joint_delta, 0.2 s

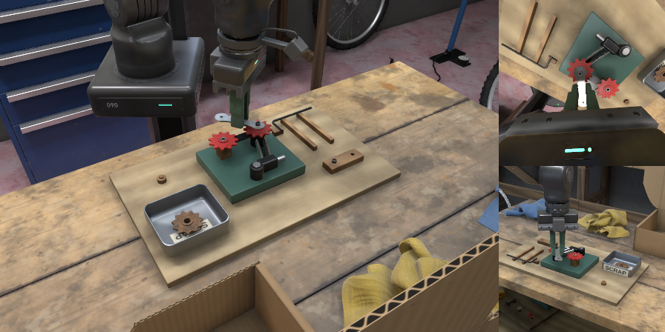R joints -40 33 89 -1 60 -29, 457 248 79, -1 -3 -100, 94 -34 0, 13. Torso joints 426. Camera 1066 269 491, -76 -1 -65, -1 100 0

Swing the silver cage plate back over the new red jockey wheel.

R504503496497500402488
